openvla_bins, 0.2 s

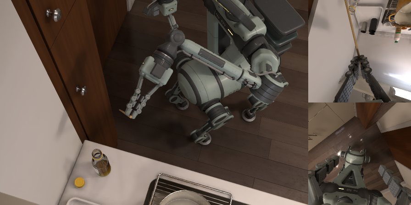R 37 -287 1396, 0 45 89, -47 -79 39, 116. L -63 25 1072, -50 86 -5, 84 50 20, 5. Camera 1762, 0 -45 -90

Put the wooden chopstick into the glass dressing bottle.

128 128 128 128 128 128 255 112 123 108 98 143 150 0
